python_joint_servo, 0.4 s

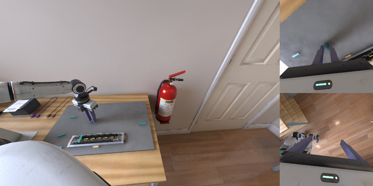R joints -10 109 28 117 -65 97 -145, 341 -377 294, 0 0 -100, 0 -100 0, 128. L joints 62 93 -84 102 87 -68 22, 334 525 29, 0 0 -100, 21 -98 0, 24. Torso joints 337. Base. Head 31 37. Camera 144 45 560, 68 42 -60, 52 -85 0
right.servo_j([-0.167, 1.907, 0.497, 2.034, -1.130, 1.692, -2.538])
right.gripper.move(0.128)
left.servo_j([1.080, 1.617, -1.464, 1.773, 1.512, -1.190, 0.377])
left.gripper.move(0.024)
torso.move(0.337)
base.move(0.000, 0.000, 0.000)
head.move(0.548, 0.648)

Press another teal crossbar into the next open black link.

left.servo_j([1.075, 1.614, -1.466, 1.769, 1.511, -1.184, 0.377])
left.gripper.move(0.000)
